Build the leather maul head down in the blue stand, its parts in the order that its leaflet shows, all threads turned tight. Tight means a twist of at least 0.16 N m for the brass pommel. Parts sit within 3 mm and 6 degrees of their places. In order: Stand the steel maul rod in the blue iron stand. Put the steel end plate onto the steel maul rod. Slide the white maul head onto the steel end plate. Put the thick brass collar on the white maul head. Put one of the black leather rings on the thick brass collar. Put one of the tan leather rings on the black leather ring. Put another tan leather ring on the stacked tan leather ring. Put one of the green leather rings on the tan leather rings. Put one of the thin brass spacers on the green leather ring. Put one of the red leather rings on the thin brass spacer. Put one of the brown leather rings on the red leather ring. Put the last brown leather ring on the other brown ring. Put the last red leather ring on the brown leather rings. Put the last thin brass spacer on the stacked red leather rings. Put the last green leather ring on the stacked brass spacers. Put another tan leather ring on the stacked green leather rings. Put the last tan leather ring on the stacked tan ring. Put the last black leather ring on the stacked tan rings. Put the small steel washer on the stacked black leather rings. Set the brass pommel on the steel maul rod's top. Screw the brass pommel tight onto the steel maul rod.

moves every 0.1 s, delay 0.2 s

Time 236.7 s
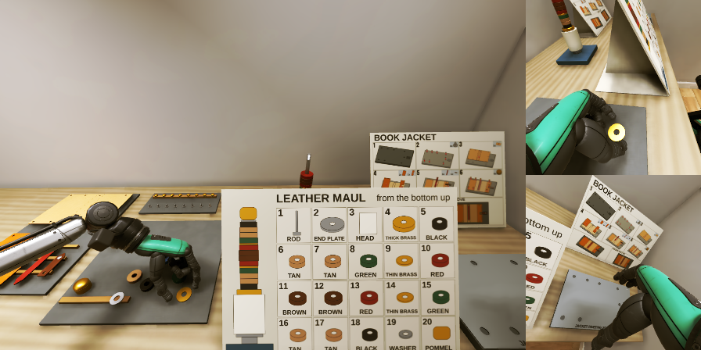C530 R609554299499600500532500595096t515488623i521606624m504606625r487607622l472604602e622534198 L453609319522588458412500453025t515481625i515426626m506456575r490460566l479461560e378562258

hold
L500502500
L500502500
L500502500
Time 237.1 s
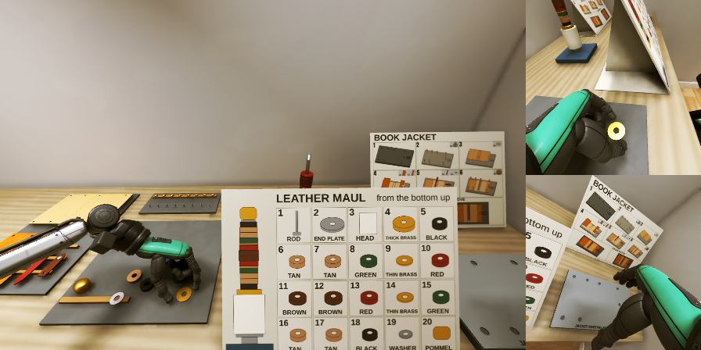C530 R609554299499600500532500595096t515488623i521606624m504606625r487607622l472604602e622534198 L453611319522588458412500453025t515481625i515426626m506456575r490460566l479461560e378562258

L500500500
hold
Li499500499
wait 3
Lt500494500i500504501
hold
Li500505500
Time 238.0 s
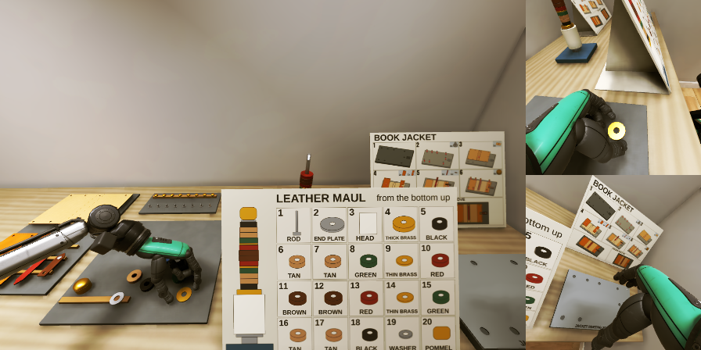C530 R609554299499600500533500595096t515488623i521606624m504606625r487607622l472604602e622534198 L453611319522588458412500453023t515480625i515426625m506457575r490460566l479461560e378563258

Lt500495500i500507500
Lt500496500i500507500
Lt500496500i500506500
Lt500495500i501508500
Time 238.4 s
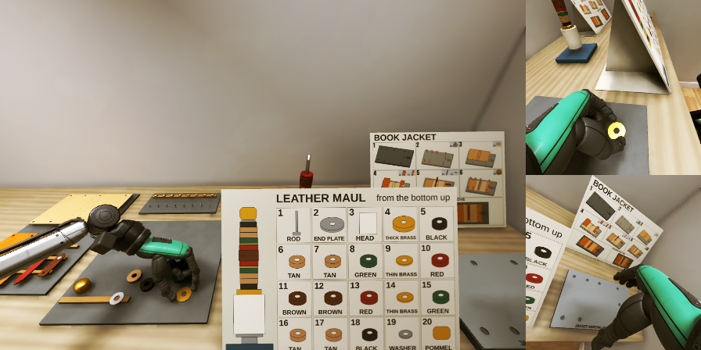C530 R609554299499600500532500595096t515488623i521606624m504606625r487607622l472604602e622534198 L453611319522588459412500453013t515473625i515432626m506457574r490460566l479461560e378563258

Li501508500
Lt500496500i501508499
Lt499495500i500508499
Lt500496499
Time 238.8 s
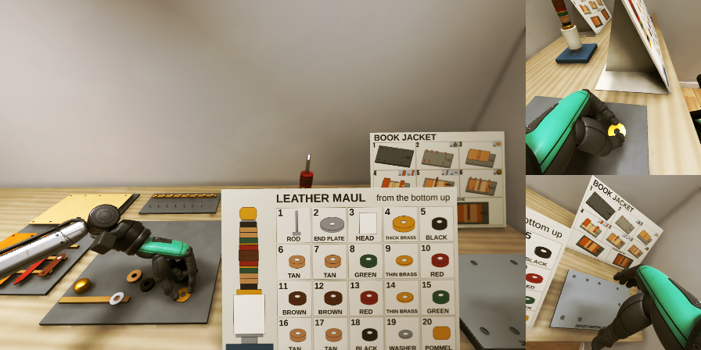C530 R609554299499600500533500595096t515488623i521606624m504606625r487607622l472604602e622534198 L453611319522588459412500453006t516469625i516440626m506457575r490460566l479461560e378563258

Lt500492497i501510497m500500498r500500498l500500498
Lt501488496i503513495m500500497r500500497l500500497
Lt501487496m500500497
Li502513495m500500497r500500497l501500497
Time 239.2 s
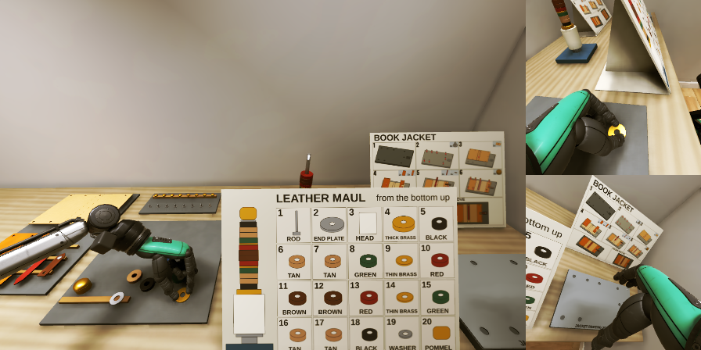C530 R609554299499600500532500595096t515488623i521606624m504606625r487607622l472604602e622534198 L453611319522588459412500453006t515470625i516441626m506456573r490460564l479461558e378563258

Lm500500497r500500497
Lm500500497r500500497l501499498
Lm500500497r500500497l500500498
hold
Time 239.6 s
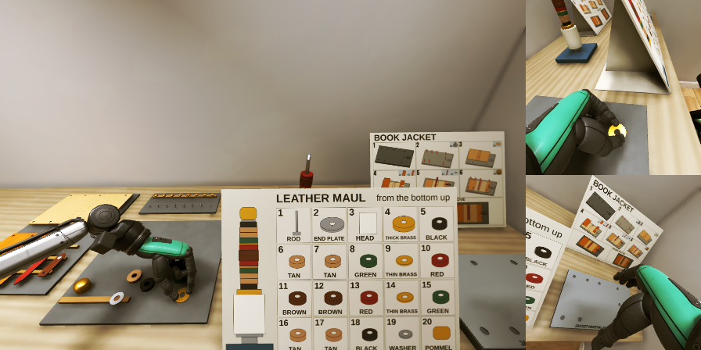C530 R609554299499600500532500595096t515488623i521606624m504606625r487607622l472604602e622534198 L453611319522588458412500453006t516470625i516441626m506456569r491460561l479460555e378563258

Lm500500497r500499497l500500498
hold
L500500500m500500497l500499498
L500499500m500500497r499499499
L500498500t500488497i501512496m500499498r499499499l500499499
Lt500492498i501508498r499499499l500499500
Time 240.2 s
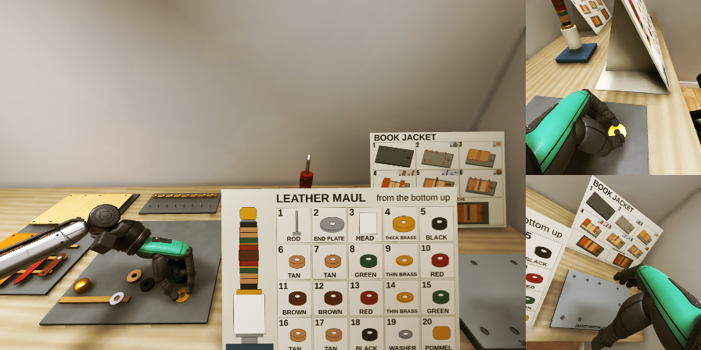C530 R609554299499600500533500595096t515488623i521606624m504606625r487607622l472604602e622534198 L453611319522588458412500453006t515470625i516441626m506456564r490459557l479460552e378563258

L500495500t500493498i501507498m500500501r500499501l500499501
L500489499m500500502
L500482500500499500500m500500503r500500502l501500502
L500475500500496500500m500500502
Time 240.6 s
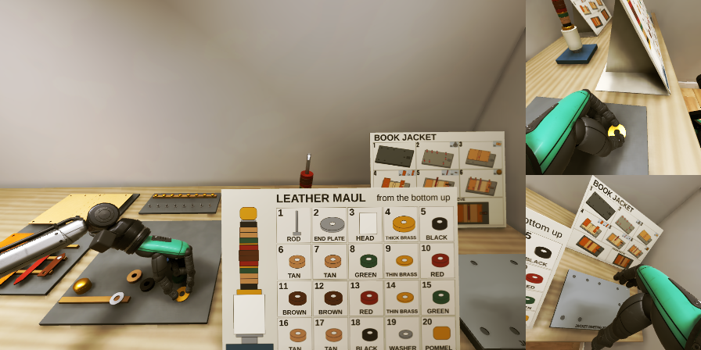C530 R609554299499600500532500595096t515488623i521606624m504606625r487607622l472604602e622534198 L453608319522588459412500453006t515470625i516441626m506456564r490458557l478459552e378562257

L503466503500492500500
L509459507500488500500
L517457514500487500500
L526460522500488500500
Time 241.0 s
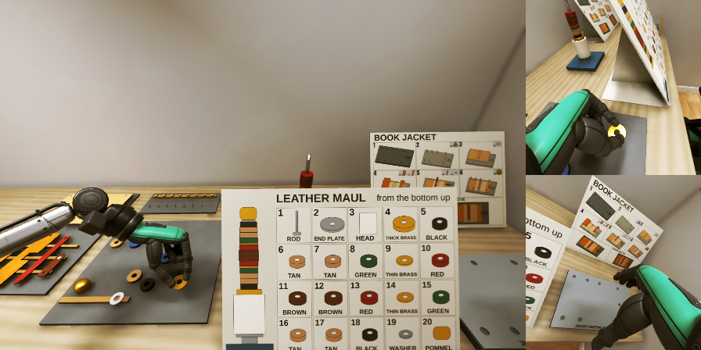C530 R609554299499600500533500595096t515488623i521606624m504606625r487607622l472604602e622534198 L455595320526588461418500443007t515470625i516441626m506456566r490458559l479459553e376557257

L532464527500489500500
L535467529500490500500
L536469529500491500500e525502537
L537470529500491500500t501492498i501508497e526496536
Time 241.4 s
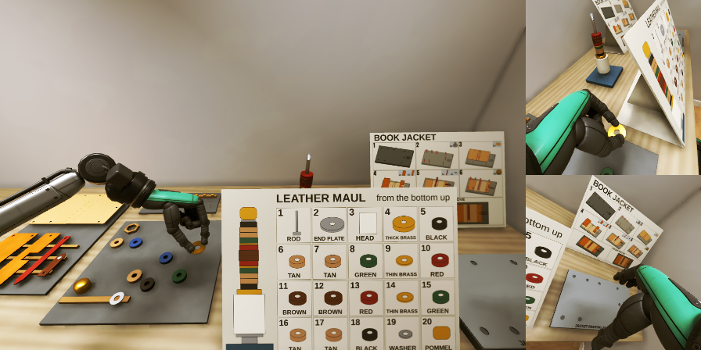C530 R609554299500600500533500595096t515488623i521606624m504606625r487607622l472604602e622534198 L466581329532588465427499432007t515470625i516441626m506456566r490458559l479459553e380559264

L537470529501490500500t501491498i501509497
L537471529501489500500t501489497i501510496m500500499r500500499l500500499
L537472530501490500500t501488497i502511496m500500498r500499498l500500498
L537472530501492500500t501487497i502512496m500500497
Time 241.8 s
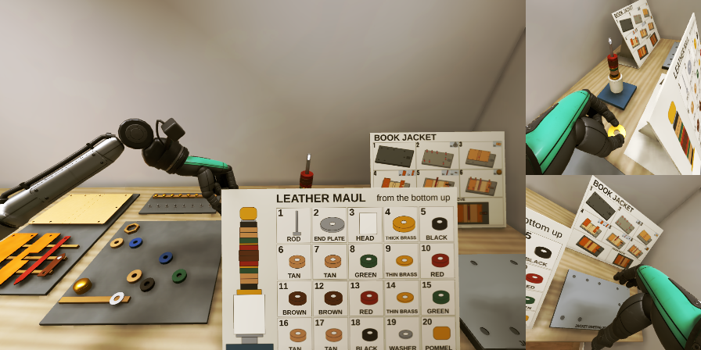C530 R609554299500600500533500595096t515488623i521606624m504606625r487607622l472604602e622534198 L484566343537588470438499421007t515470625i516441626m506456566r490458559l479459553e395557283

L537472530501492500500t501486496i502513496r500499498
L537472530501492500500l500499499
L537473530501491499500m500499499
L538475531501490500500
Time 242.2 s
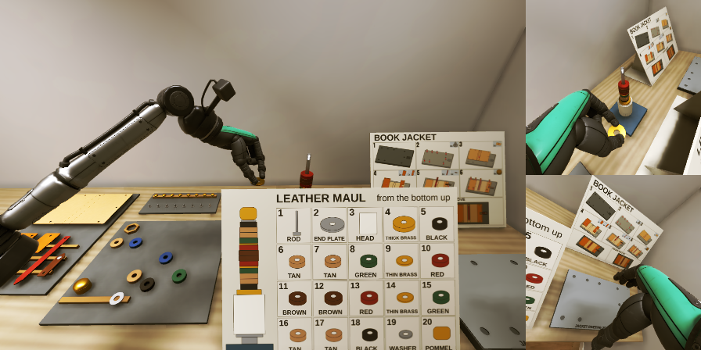C530 R609554299500600500533500595096t515488623i521606624m504606625r487607622l472604602e622534198 L500554356540588475448499415006t514470625i516441626m506456563r490457556l478459551e412550296

L537479531501489500500
L536486529501490500500
L530496525501493500500
L523504519
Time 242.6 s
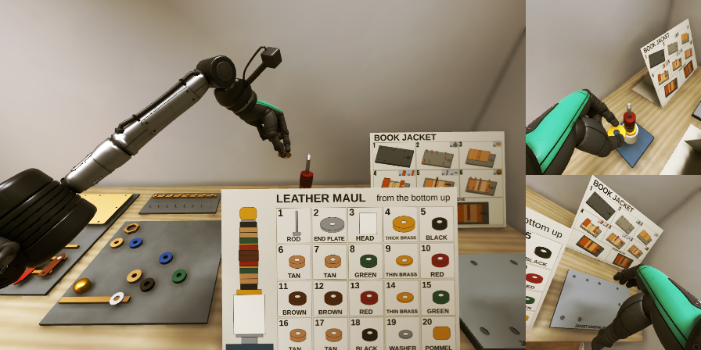C530 R609554299500600500533500595096t515488623i521606624m504606625r487607622l472604602e622534198 L516545369543588481460499408007t514470625i516441626m506455562r490457556l478458551e431541302

L513508512
L504505506
Lt502490498i502510497
L499500500t501493498i501507498m500501501r500500501l501501501
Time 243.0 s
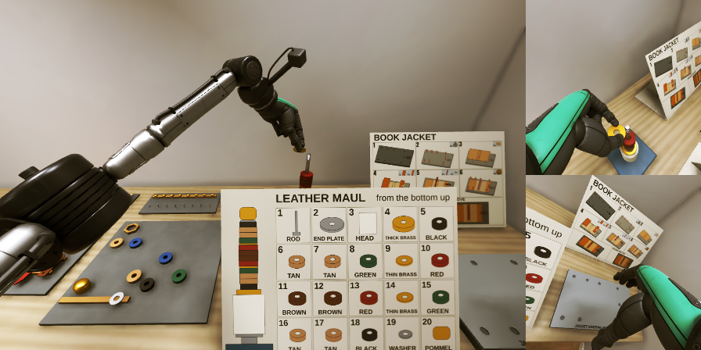C530 R609554299499600500532500595096t515488623i521606624m504606625r487607622l472604602e622534198 L523547374543588482463500407007t514470625i516441626m506455562r490457556l478458551e439539303

L500500500500499500500m500501503r500501502l501501502
hold
Lm500500503r500501502
L501500499
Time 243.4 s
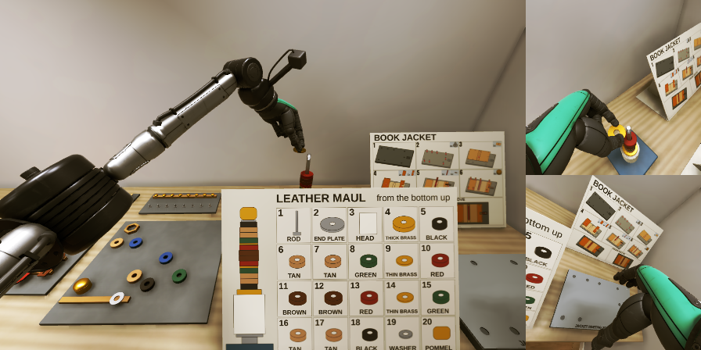C530 R609554299499600500532500595096t515488623i521606624m504606625r487607622l472604602e622534198 L523547374543588483464500407007t514470625i516441626m506456564r490458558l479459552e439539303

L502500499
L504500499
L505500499
L506500499e501497499
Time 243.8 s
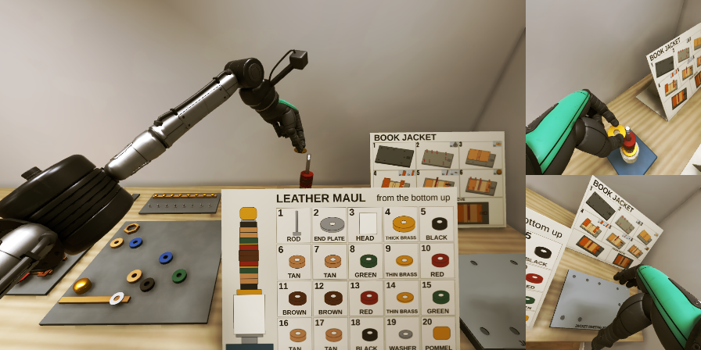C530 R609554299499600500533500595096t515488623i521606624m504606625r487607622l472604602e622534198 L523547374543588483464500407007t514470625i516441626m506455567r490458559l479459553e440539303

L505500499
L504500499
L505501499500500499500
L505501499
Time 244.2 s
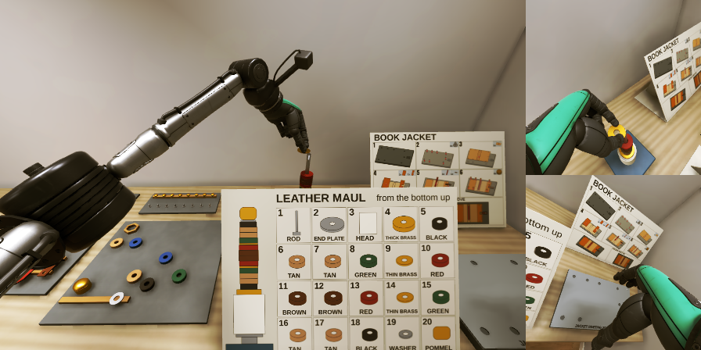C530 R609554299499600500533500595096t515488623i521606624m504606625r487607622l472604602e622534198 L526547374543588483463500407007t514470625i516441626m506455567r490458559l479459553e441538303

L504501499
L504501499
L505501499
L504500499
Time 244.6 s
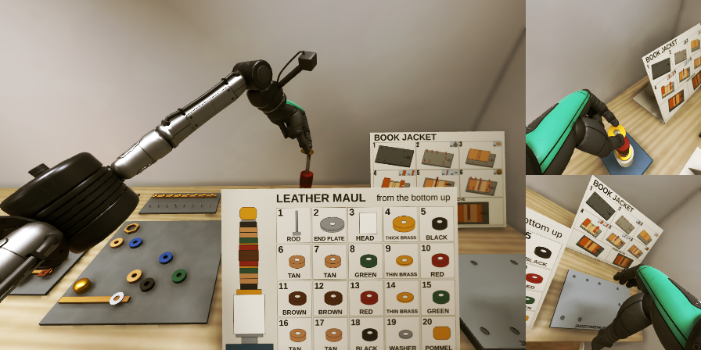C530 R609554299499600500533500595096t515488623i521606624m504606625r487607622l472604602e622534198 L528548373544588483463500407007t514470625i516441626m506455567r490458559l479459553e442538303

L502500499
L500502500
L500504500
L500504500
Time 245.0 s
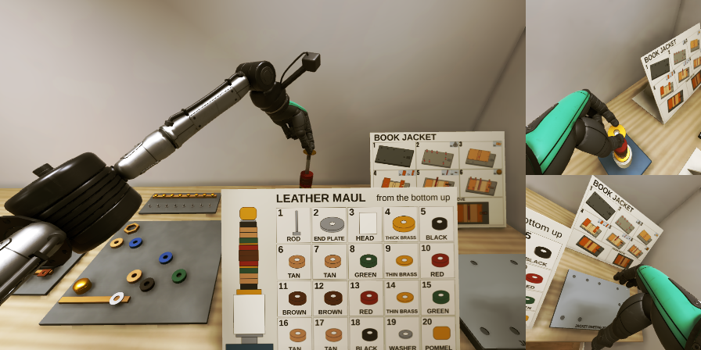C530 R609554299499600500532500595096t515488623i521606624m504606625r487607622l472604602e622534198 L529548373544588483463500407007t514470625i516441626m506455567r490458559l479459553e443539303

L500504499
L500503499
L500502500
hold
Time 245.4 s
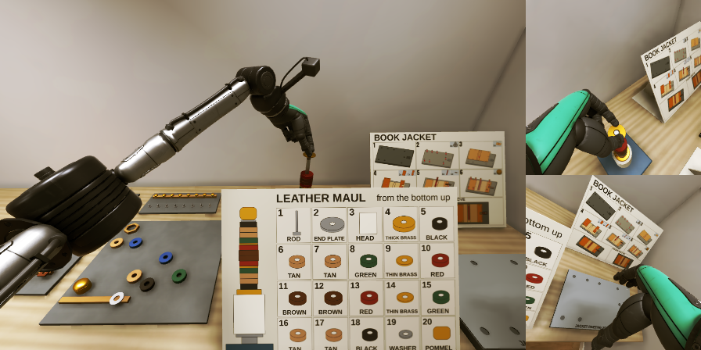C530 R609554299499600500532500595096t515488623i521606624m504606625r487607622l472604602e622534198 L529550373544588483464500407007t514470625i516441626m506455567r490458559l479459553e442540303

hold
hold
L500510499
L499520499
L499525500
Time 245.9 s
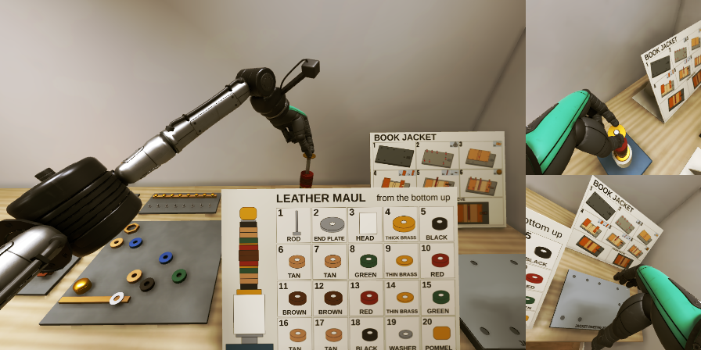C530 R609554299499600500532500595096t515488623i521606624m504606625r487607622l472604602e622534198 L529551373544588483463500407007t514470625i516441626m506455567r490458559l479459553e442541303

L499522500
L500517499
L500512499
L500506500
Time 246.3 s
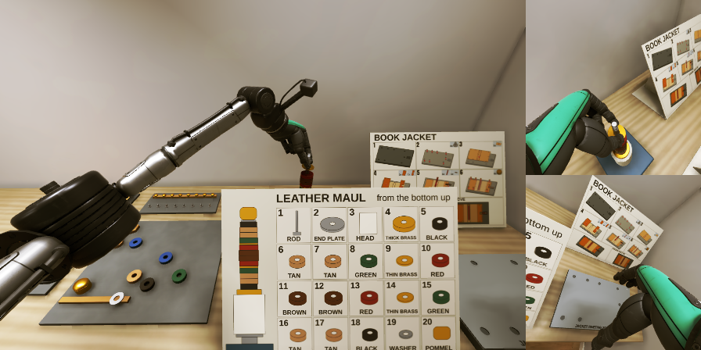C530 R609554299499600500532500595096t515488623i521606624m504606625r487607622l472604602e622534198 L529560373544588483464500407007t514470625i516441626m506455567r490458559l479459553e440545303

hold
hold
hold
Lt501495499i501505498m500501501r500500501l501500501
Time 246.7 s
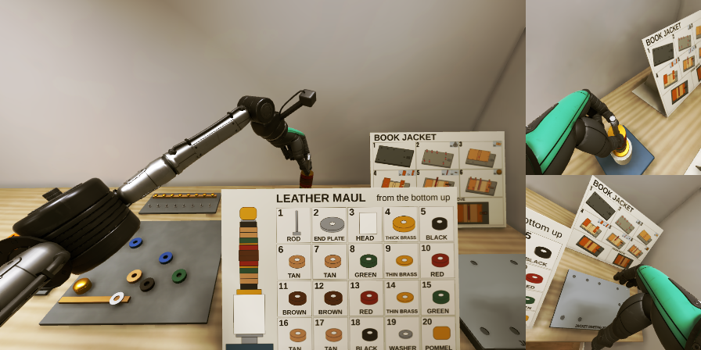C530 R609554299499600500533500595096t515488623i521606624m504606625r487607622l472604602e622534198 L529563373544588483464500407007t514470625i516441626m506455567r490458559l479459553e439547302

Lt501501499i500497499m500501503r500501503l501501504
Lt501508500i500488500m500501504r500502504l500501503
Lt500510500i499485500r500502504l499501503
Lt500509500m500500502r500501503l500500503
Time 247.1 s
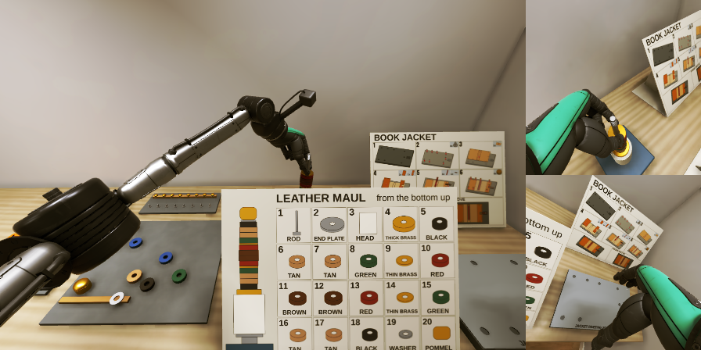C530 R609554299499600500533500595096t515488623i521606624m504606625r487607622l472604602e622534198 L529563373544588483464500407010t515472624i516437625m506457569r490459562l479460556e439547302

Lm500500502l500500502
Lm500500502r500500502l500500502
Lm500500503r500499501
Ll500501501
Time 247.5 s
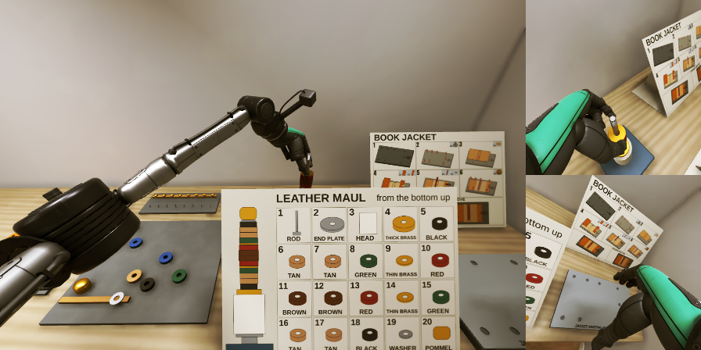C530 R609554299499600500532500595096t515488623i521606624m504606625r487607622l472604602e622534198 L529563373544588483464500407024t515481624i515426626m506457573r490460566l478460559e439547302

L500499500
L494496502
L483492506
L471492506500502501500
L461496500501505502500e473500497
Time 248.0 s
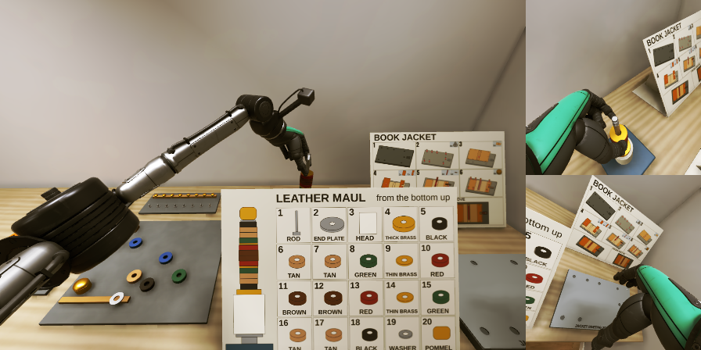C530 R609554299499600500532500595096t515488623i521606624m504606625r487607622l472604602e622534198 L526561374544588483464500407025t515481624i515426626m506457574r490460566l478461560e438547302

L457505490502508502500e461507493
L458514480503510503500
L461520474503512504500
L462522473503512504500
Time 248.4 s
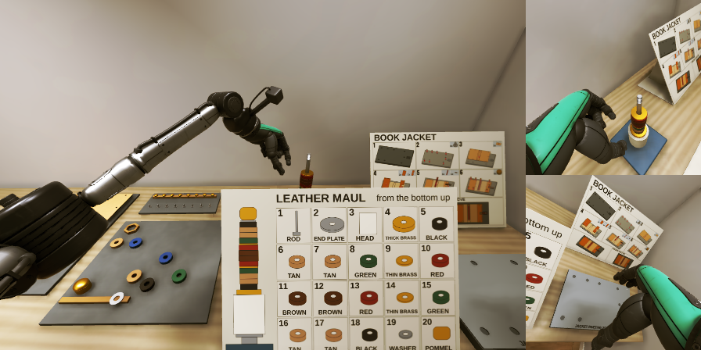C530 R609554299499600500532500595096t515488623i521606624m504606625r487607622l472604602e622534198 L509563371539590482454502411025t515481624i515426626m506457574r490460566l478461560e424550300

L462523473503512505500
L462522473503513505500
L461522472503513504500
L461522472503513504500
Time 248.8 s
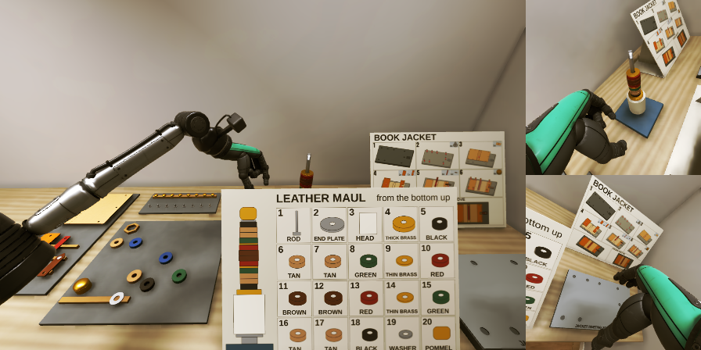C530 R609554299499600500532500595096t515488623i521606624m504606625r487607622l472604602e622534198 L492573360530594481440503420025t515481624i515426626m506457574r490460566l478461560e407556292

L461522473503512504500
L462522473502512504500
L462523473502511504500e470499471
L462523473502510504500
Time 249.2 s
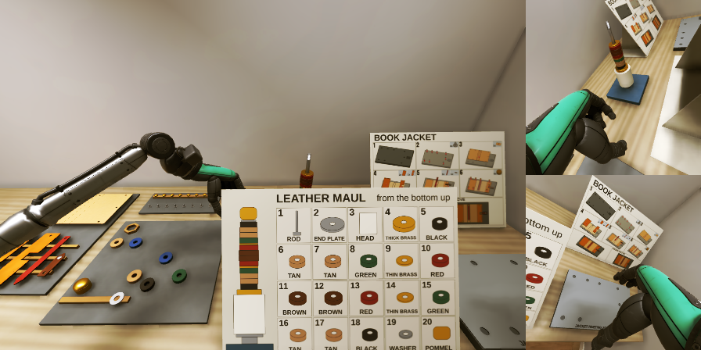C530 R609554299499600500532500595096t515488623i521606624m504606625r487607622l472604602e622534198 L475582348521596482427503432025t515481624i515426626m506457574r490460566l478461560e393560281

L462524473502510504500
L463526473503511504500
L465528476503511503500
L469528478502509503500
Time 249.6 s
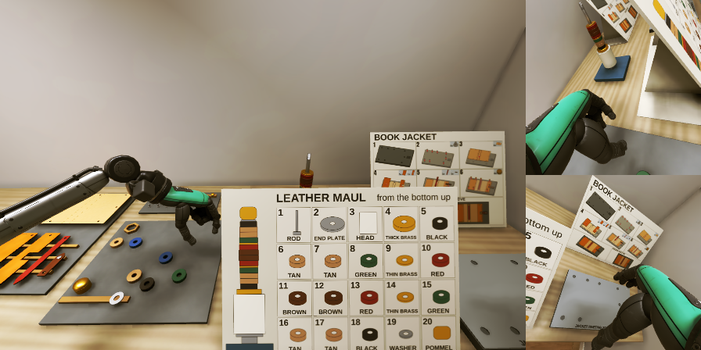C530 R609554299499600500532500595096t515488623i521606624m504606625r487607622l472604602e622534198 L459593337513598484417501444025t515481624i515426626m506457574r490460566l478461560e382558267

L476527483501506502500
L483523488500503501500
L490516493
L495507497
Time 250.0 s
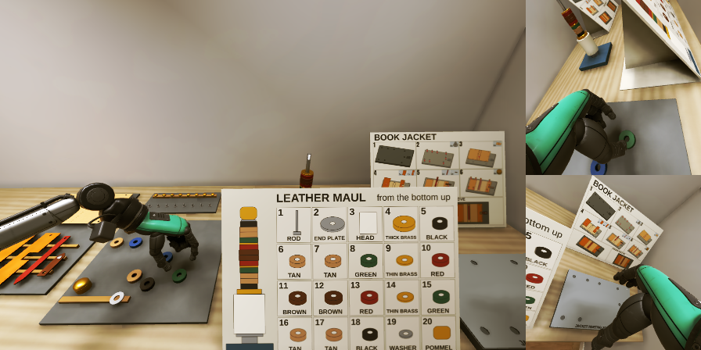C530 R609554299499600500532500595096t515488623i521606624m504606625r487607622l472604602e622534198 L448604330509598485412500452025t515481624i515426626m506457574r490460566l478461560e376556257

hold
L500500500
hold
L501501500
L501502499
L501503499
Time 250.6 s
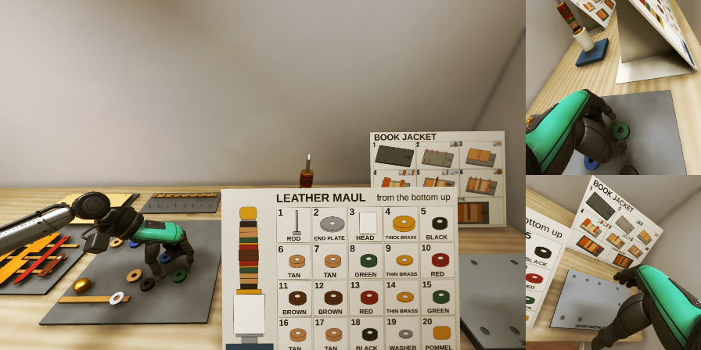C530 R609554299499600500532500595096t515488623i521606624m504606625r487607622l472604602e622534198 L447606329509598485412500452025t515481624i515426626m506457574r490460566l478461560e376556256

L501504500
L500505500
L500505500
L500505500
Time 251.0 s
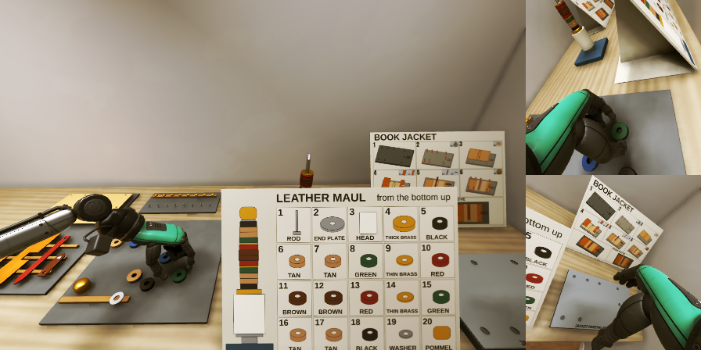C530 R609554299499600500532500595096t515488623i521606624m504606625r487607622l472604602e622534198 L447608329509598485412500452025t515481624i515426626m506457574r490460566l478461560e376557257

L500505500
L500504500
L500503500
L500503500
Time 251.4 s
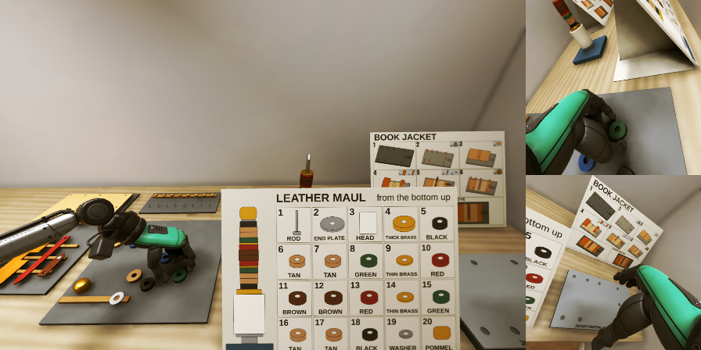C530 R609554299499600500532500595096t515488623i521606624m504606625r487607622l472604602e622534198 L447610329509598485412500452025t515481624i515426626m506457574r490460566l478461560e376557256

L500503500
L500500500
hold
hold
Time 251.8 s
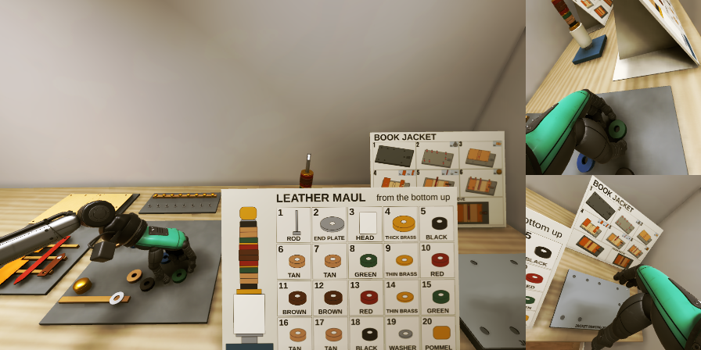C530 R609554299499600500532500595096t515488623i521606624m504606625r487607622l472604602e622534198 L447611329509598485412500452024t515481624i515426626m506457574r490460566l478461560e376558257

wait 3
Lt500497500i500504500
Lt500495500i500506500
hold
L499500499t500496500i500506500
Lt500497500i500506500
Lt500499500i500504499
